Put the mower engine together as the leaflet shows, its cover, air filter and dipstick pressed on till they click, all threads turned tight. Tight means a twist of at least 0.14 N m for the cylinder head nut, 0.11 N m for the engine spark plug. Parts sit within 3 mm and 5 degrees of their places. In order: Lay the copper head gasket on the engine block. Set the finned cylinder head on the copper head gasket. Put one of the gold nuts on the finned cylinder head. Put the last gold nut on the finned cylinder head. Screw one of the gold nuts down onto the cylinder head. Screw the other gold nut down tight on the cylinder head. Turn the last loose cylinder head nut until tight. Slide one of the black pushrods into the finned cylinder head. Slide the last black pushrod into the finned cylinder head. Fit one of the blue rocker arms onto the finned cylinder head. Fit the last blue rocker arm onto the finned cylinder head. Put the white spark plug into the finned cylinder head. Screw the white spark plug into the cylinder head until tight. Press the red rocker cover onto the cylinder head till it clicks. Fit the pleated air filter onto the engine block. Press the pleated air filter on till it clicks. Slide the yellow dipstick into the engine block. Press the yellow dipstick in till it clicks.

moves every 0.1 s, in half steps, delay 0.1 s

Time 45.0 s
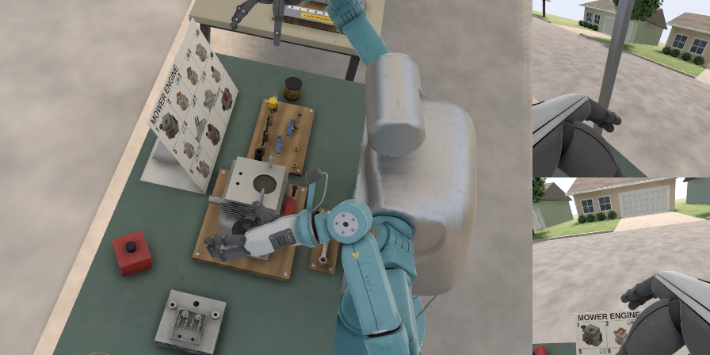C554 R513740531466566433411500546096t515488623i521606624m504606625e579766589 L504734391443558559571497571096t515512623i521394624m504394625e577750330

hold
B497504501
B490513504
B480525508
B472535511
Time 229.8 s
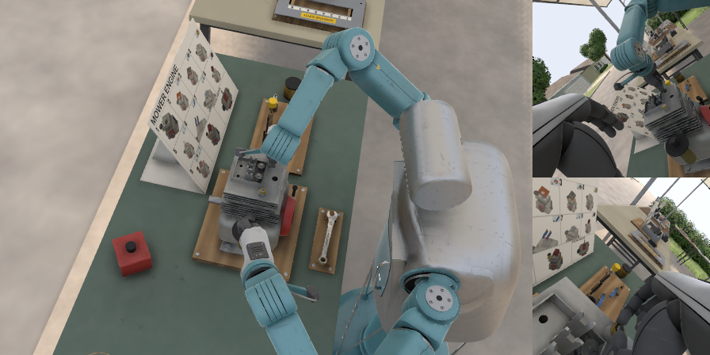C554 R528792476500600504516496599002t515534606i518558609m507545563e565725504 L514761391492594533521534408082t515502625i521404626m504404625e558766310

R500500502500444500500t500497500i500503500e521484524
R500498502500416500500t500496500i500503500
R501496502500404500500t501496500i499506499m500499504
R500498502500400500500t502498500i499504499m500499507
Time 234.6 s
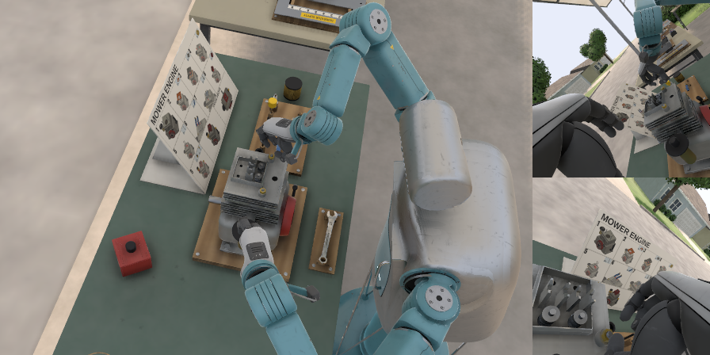C554 R528787477497600503432496574010t517530606i518565608m506544574e576722521 L513761391492594533521534408082t515502625i521404626m504404625e558766310

Rt501486514i497516515
Rt502471517i497531516
Rt499467512i499534508
Rt499472503
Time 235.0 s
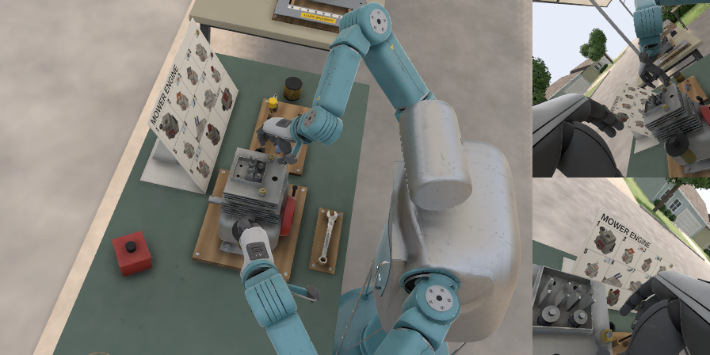C554 R528787477497600503432496574043t519509623i514590625m506544574e576722521 L514761391492594533521534408082t515502625i521404626m504404625e558766310

Rt497485499
hold
Ri500501500
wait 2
R498500501500498500500i500499500
R494494509502488500500t500506501i500494502
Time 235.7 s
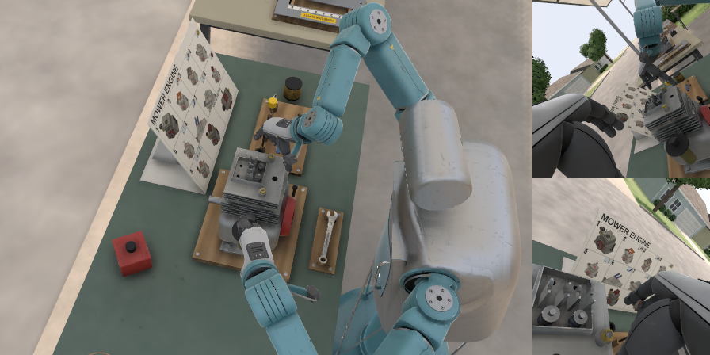C554 R528787477497600503432496574072t516488623i515606624m506544574e576722521 L514761391492594533521534408082t515502625i521404626m504404625e558766310

R490488516503478503500t500511501i500489501
R484486525503466505500t500512501i500485501
R480490532505454505500t500513500i500488500
R478500540509446504500t500512500i500489500e537530568
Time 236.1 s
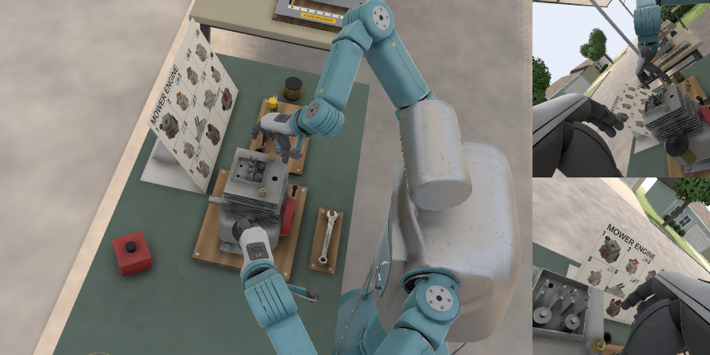C554 R525785480495600504422493562055t516498624i515593626m506544574e579724527 L514761391492594533521534409082t515502625i521404626m504404625e558766310

R477512544511444505500t500512500i500488500e539538569
R480524542512442503500t500513500i500488500e539548569
R482532543512442501500t500511500i500488500e540556567
R486536544512442501500t500510500i500488500e541560561
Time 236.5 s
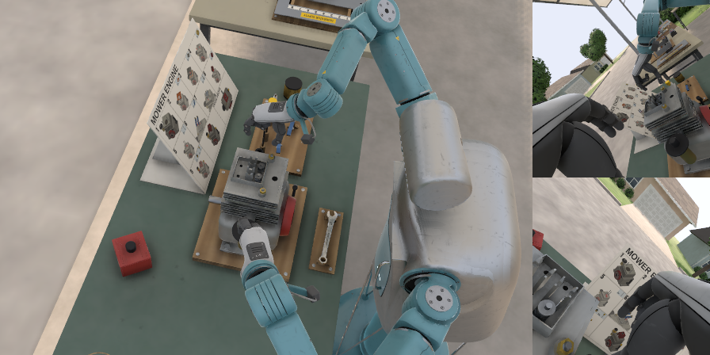C554 R520787489489599508404487524033t516513625i515579625m506544574e587732542 L514761391492594533521534409082t515502625i521404626m504404625e558767310

R489536545513442499500t500509500i500488500e543556553
R494536544514440495500t500509500i500494500e541550543
R496536544514440493500t500509500i500494500e539546536
R500536545512442495500t500507498i501490497e538546532
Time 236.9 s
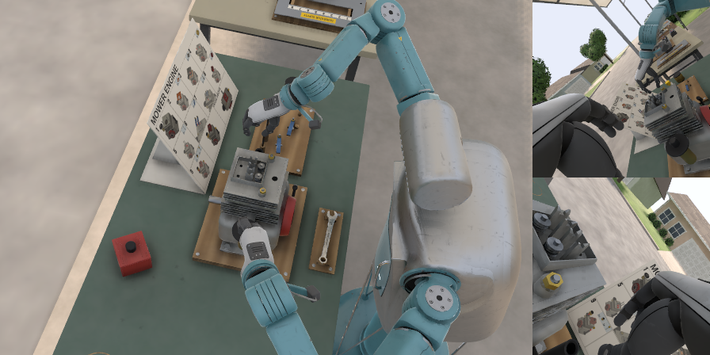C554 R518794499486598512403489479015t516525625i515565626m506544574e596744553 L514760391492594533521534409082t515502625i521404626m504404625e558766310

R506534545510442494500t500501500i500497500e533540524
R512536546509440496500t500502499i500497499e532542522
R514536546509440496500t501514496i502488496m500500498e525536516
R518536547509440498500t499500500i500502500m500500501
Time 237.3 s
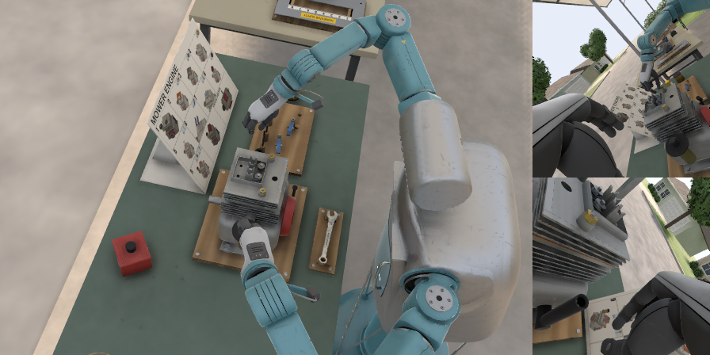C554 R519802508484598513421495439007t516530624i516560625m506544574e603753559 L514761391492594533521534409082t515502625i521404626m504404625e558766310

R520536544506440501500t500503500i500499500m499500500
R521532542505444503500t499494503i498509503m500500501
R522530538505450503500t500497501
R519528531505458503500
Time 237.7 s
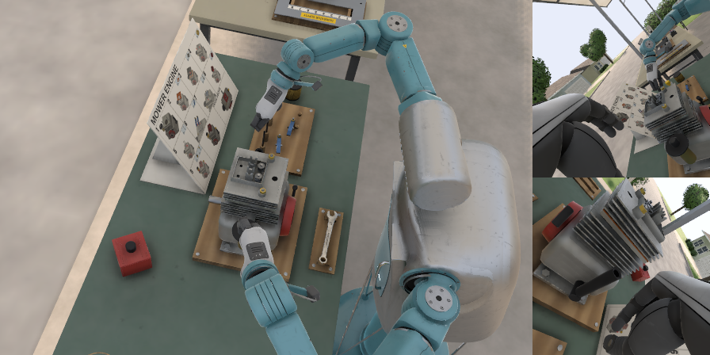C554 R523810518479597509453499412001t515534624i516558624m506544574e608761562 L514761391492594533521534408082t515502625i521404626m504404625e558767310

R514526526503466505500
R510528519501478502500i500501500
R506528510502488500500
R501516502
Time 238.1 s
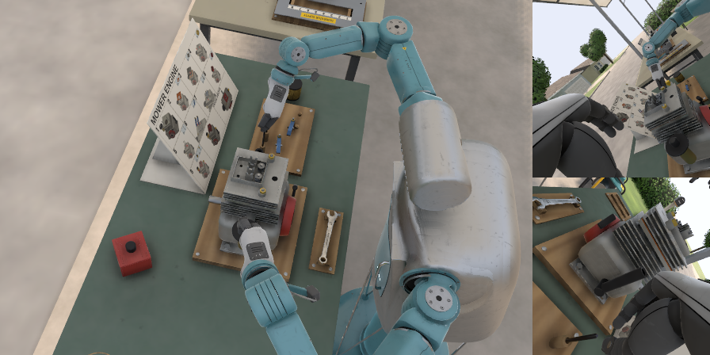C554 R526816524474597505477499403006t515532624i515562626m506544574e609764562 L514761391492594533521534408082t515502625i521404626m504404625e558767310

R500506500
hold
R500500500
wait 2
R500498500
hold
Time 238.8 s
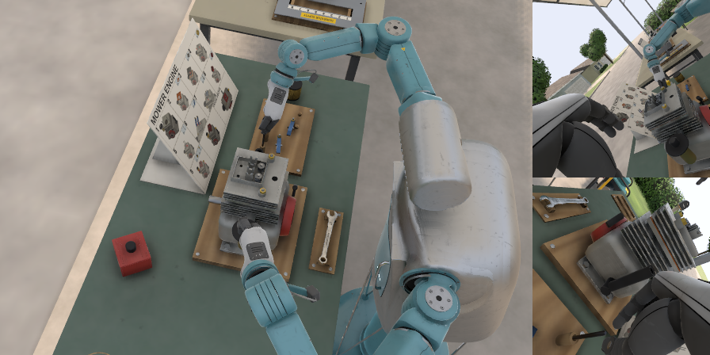C554 R526818524475597506479500402006t515532624i515562625m506544574e609765562 L514761391492594533521534408082t515502625i521404626m504404625e558767310

hold
hold
R500512500
R500524500500498500500
R500526500
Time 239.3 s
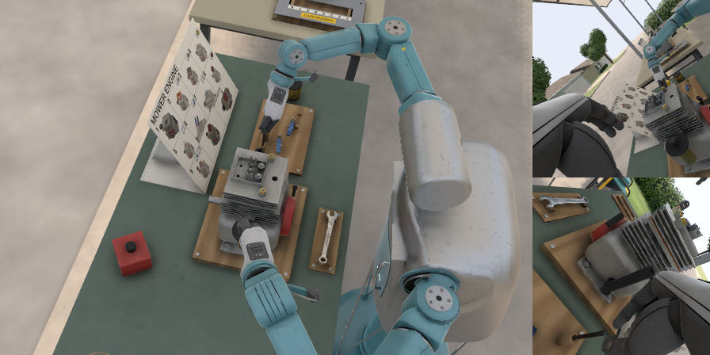C554 R526819524475597506479500402006t515532624i515562625m506544574e608765562 L514761391492594533521534408082t515502625i521404626m504404625e558767310

R500520500
R500512500
Re500494500
hold
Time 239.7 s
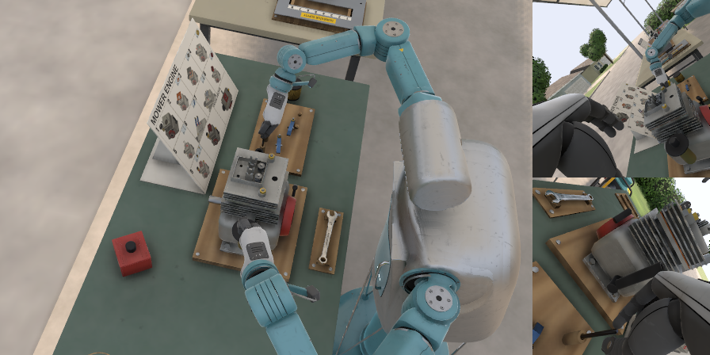C554 R526823524475597505480500402006t515532624i515562625m506544574e608766562 L514761391492594533521534408082t515502625i521404626m504404625e558767310

hold
Rt500502500i500497500
Rt500504500i501495500
Ri501495500
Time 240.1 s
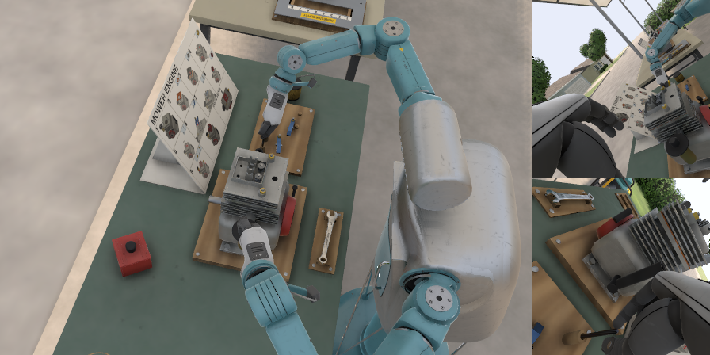C554 R526823524474597505480500402005t515532624i515562626m506544574e608765562 L513761391492594533521534408082t515502625i521404626m504404625e558766310

Rt500503500i501495500
Rt499503500i500495500
Rt499503500i500495500
Rt500501501i500497500
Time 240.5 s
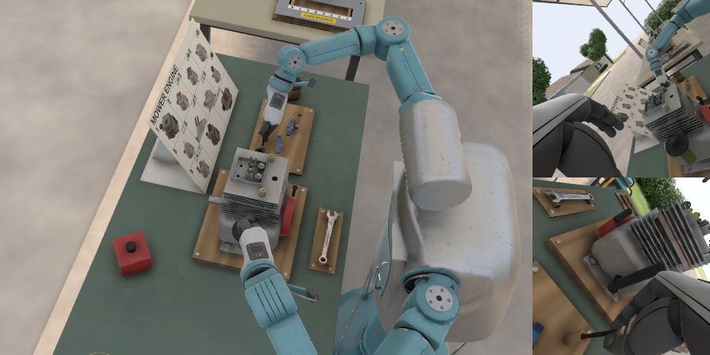C554 R526823524474597505480500402000t515536624i516556626m506544574e608765562 L514761391492594533521534408082t515502625i521404626m504404625e558766310

Rt501503499i501495498
Rt501506498i501492497m500500497
Rt501507497
R502498500t501508498i502492498m500500497
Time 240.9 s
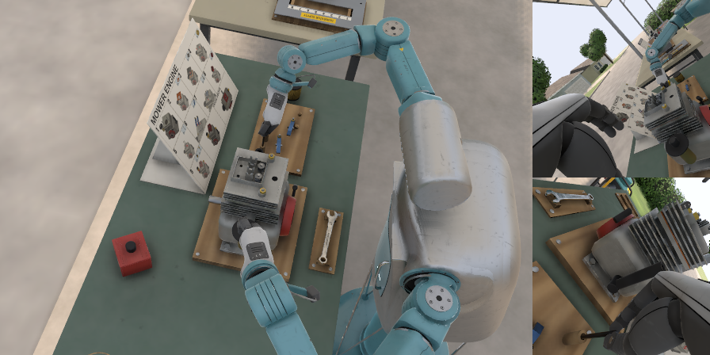C554 R526823524474597505480500402000t515536624i516553626m506544573e608765562 L513761391492594533521534408082t515502625i521404626m504404625e558766310

R502486500m500500497
R500470500m500500497
R500456500t501508498i501491497m500500497
R500446500m500500497
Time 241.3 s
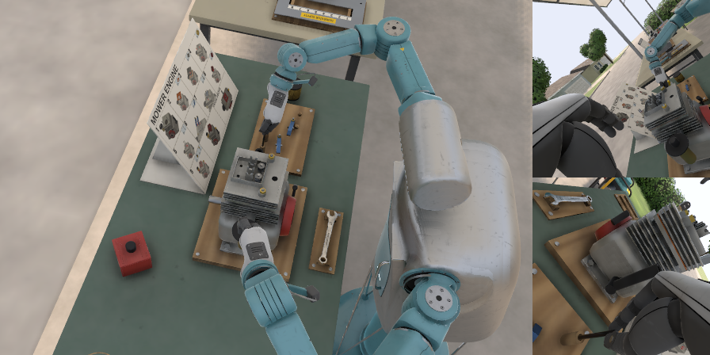C554 R526820524475597505480500402000t515537624i517553626m506544569e608765562 L513761391492594533521534408082t515502625i521404626m504404625e558766310

R500448500t501509497m500500497
R498452500m500500497
R500464500
R500472500t501508498m500501498
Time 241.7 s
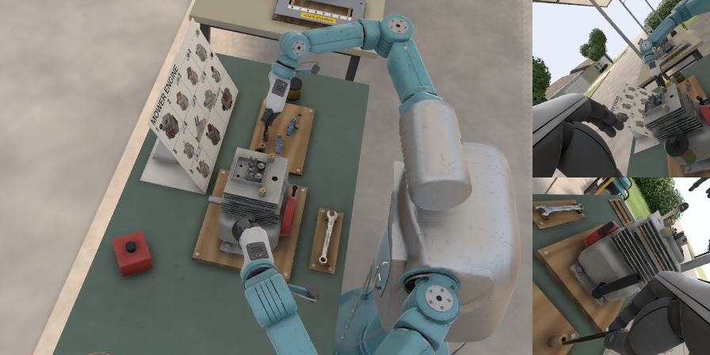C554 R526809524474597506480500402000t515537624i517553626m507544565e609763562 L514761391492594533521534408082t515502625i521404626m504404625e558766310

R500486500
hold
hold
R494482482
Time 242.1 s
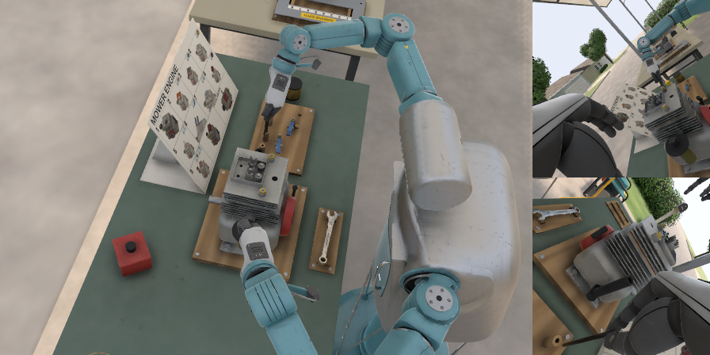C554 R526806524475597506480500402000t515537625i517553626m507545563e609762562 L514761391492594533521534408082t515502625i521404626m504404625e558766310

R488462462498500500500e483476492
R483442442498500501500e472464487
R480430429498500501500e463456481
R476420420498500501500
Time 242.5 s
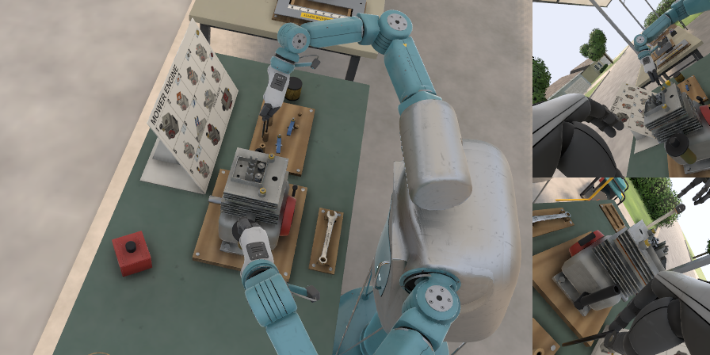C554 R524798517474596505480499402000t515537625i517553626m507545563e605757561 L514760391492594533521534408082t515502625i521404626m504404625e558766310

R475414416496500501500
R473412414
R473414414498500501500t502508497m500500499
R472416411496500501500e452442450
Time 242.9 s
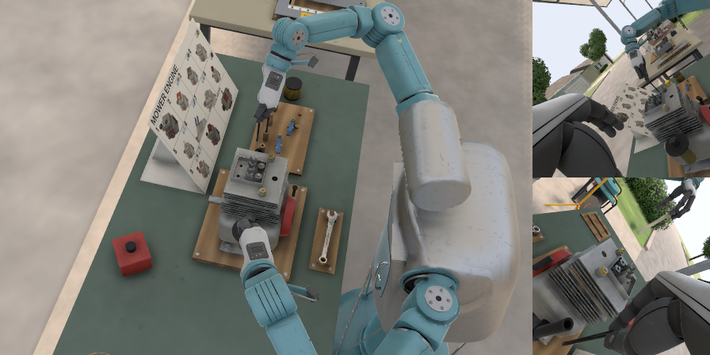C554 R518780499474596503480497402000t515537625i517553626m507545563e594747554 L514760391492594533521534408082t515502625i521404626m504404625e558767310

R472420411496500501500e456442444
R474432412e456452442
R474450412496500501500e458462443
R476470420495500503500
